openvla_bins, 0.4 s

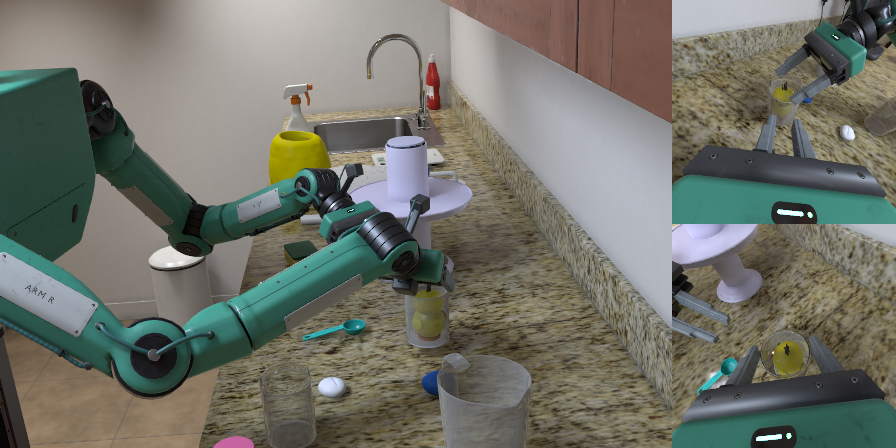R 153 98 1327, 38 34 86, 90 8 -42, 74. L 84 61 1407, 58 64 -49, -78 27 -57, 24. Base. Camera 687, -8 -94 -34

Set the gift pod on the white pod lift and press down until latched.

127 115 122 128 130 129 149 127 123 130 129 125 129 139 128 128 128
